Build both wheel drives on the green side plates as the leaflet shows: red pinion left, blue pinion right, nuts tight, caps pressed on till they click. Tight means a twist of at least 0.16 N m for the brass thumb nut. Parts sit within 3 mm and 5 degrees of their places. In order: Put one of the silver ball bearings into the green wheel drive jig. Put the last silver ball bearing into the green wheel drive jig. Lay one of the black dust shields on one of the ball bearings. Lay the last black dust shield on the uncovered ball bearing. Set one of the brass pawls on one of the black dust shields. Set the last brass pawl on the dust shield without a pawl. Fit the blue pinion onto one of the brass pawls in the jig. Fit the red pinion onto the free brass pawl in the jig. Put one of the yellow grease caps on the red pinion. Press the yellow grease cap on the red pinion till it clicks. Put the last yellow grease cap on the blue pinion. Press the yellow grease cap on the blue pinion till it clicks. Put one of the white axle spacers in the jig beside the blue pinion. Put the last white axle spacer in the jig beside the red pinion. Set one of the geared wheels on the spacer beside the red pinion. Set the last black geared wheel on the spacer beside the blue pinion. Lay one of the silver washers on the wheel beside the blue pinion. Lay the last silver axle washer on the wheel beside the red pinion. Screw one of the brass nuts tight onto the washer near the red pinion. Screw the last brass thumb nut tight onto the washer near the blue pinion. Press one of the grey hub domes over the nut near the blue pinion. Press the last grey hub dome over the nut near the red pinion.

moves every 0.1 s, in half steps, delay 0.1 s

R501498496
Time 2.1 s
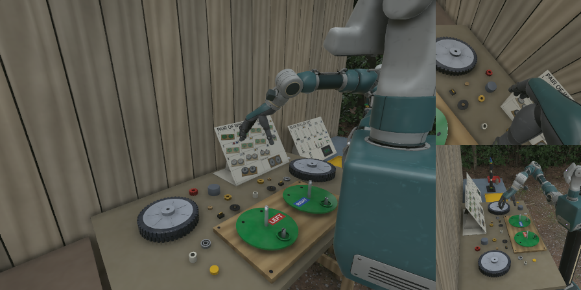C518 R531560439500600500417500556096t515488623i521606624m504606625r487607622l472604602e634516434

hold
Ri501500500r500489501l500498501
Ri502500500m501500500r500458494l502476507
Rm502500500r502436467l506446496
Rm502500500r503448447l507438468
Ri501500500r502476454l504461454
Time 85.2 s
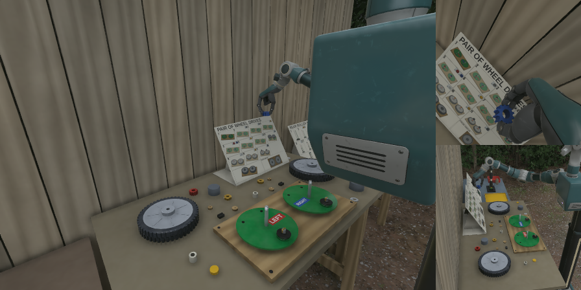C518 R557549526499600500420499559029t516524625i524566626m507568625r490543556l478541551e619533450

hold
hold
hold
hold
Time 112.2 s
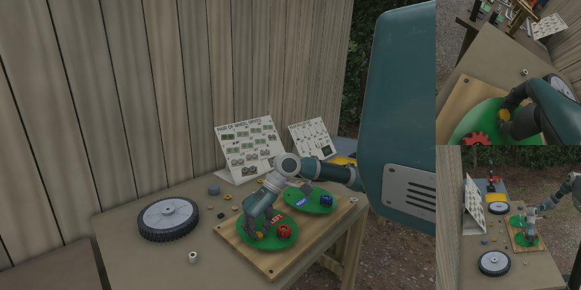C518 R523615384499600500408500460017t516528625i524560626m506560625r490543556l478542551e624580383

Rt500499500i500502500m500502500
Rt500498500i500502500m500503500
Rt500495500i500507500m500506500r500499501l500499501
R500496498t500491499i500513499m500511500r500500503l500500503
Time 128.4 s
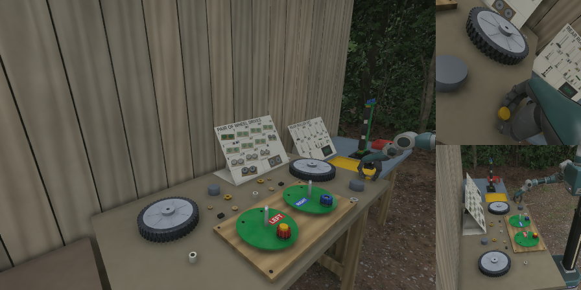C518 R668625482499600499438500579022t515526625i523565625m506563626r490541566l479540559e729559397

Ri500496500m500495500
Rt500501500i500495500m500499500
Rt500505499i500499500m500498499
R500500498t501511497i500497499m500496498r500500498l500500498
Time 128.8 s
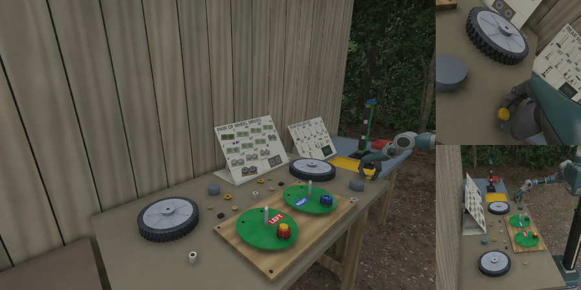C518 R668625482499600500438500579018t515527625i524562626m506560626r490541566l479540559e729559397

R499486496500496500500t501517495i499495498m500493497r500500497
R491466493500490500500m500493497l500500497
R472444480502482500500t501516496i499493498m500492497r500500497
R453434463502478500500t501515496i499492497r500500497l501500498
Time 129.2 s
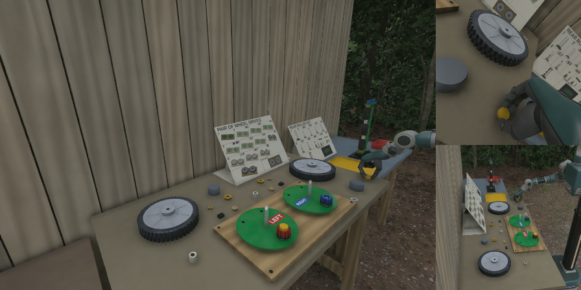C518 R667621481499600499435500576016t515530624i524563626m506560626r490540564l479540557e731556398

R434438449500478500500l501501498
R423448441500478500500r500500497l501501498
R416460436500478500500
R414466434500478500500r500500497l500500498
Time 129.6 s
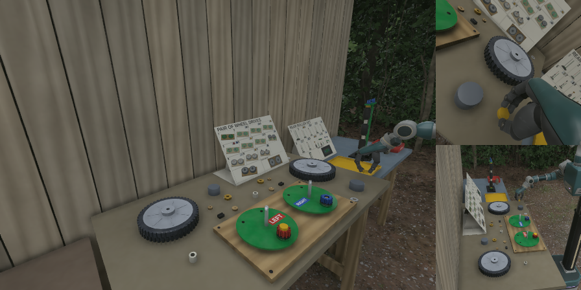C518 R656611473500600500425500566016t515530624i524562625m506560626r490540561l479540555e732554399

R412472432498478500500
R410476431498478500500t502515496r500501497l500500498
R410482431500478500500
R410484431500478502500
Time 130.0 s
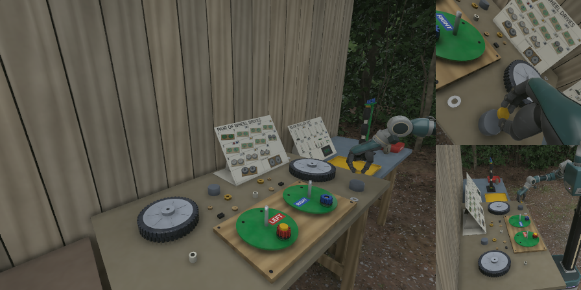C518 R639605459500600500416500554016t515530624i524562625m506560626r491541558l479540553e729555403

R411488429500478502500r499501499l500501499
R411488429500478500500
R411492429500478500500
R410494431500478500500
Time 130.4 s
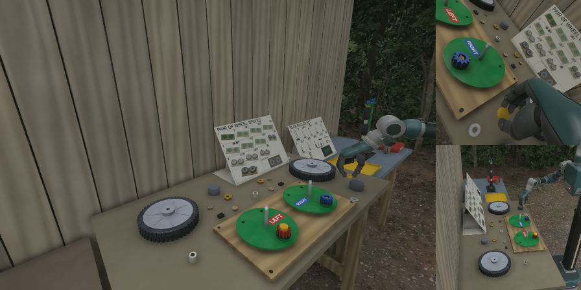C518 R622602446500600501409500541016t515530625i524562625m506559626r490542556l479541551e721562408

R408498431500478502500
R410500431500478502500
R414506432498478500500
R422510437498478500500
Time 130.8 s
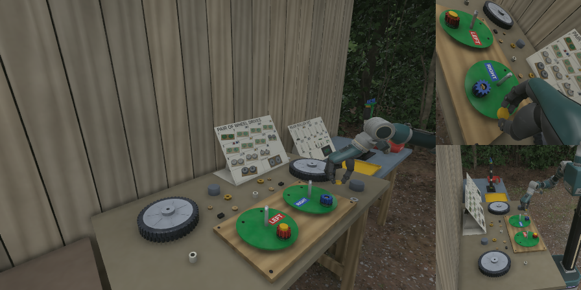C518 R604601433500600501404500526016t515530625i524562625m506559626r490542556l478541551e706573412

R442514452500480500500
R464516469500484502500
R484512486
hold
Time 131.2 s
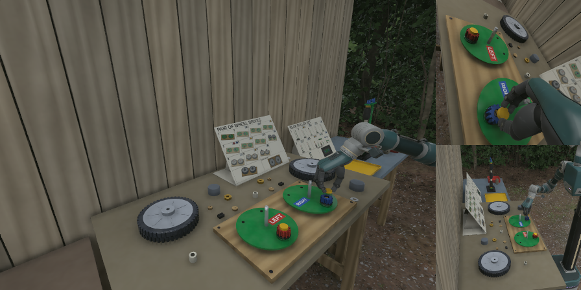C518 R591604423500600501401500513016t515530625i524562625m506559626r490542556l478541551e694579413

hold
hold
R500508498
R502514500
R502516500
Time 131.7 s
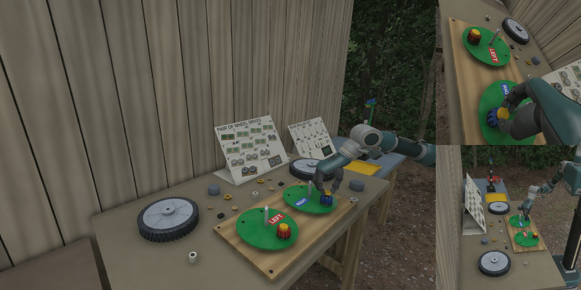C518 R591605423500600500401499512016t515530625i524562625m506559626r490542556l478541551e694579412

R500510498
R499506496
hold
R500502498
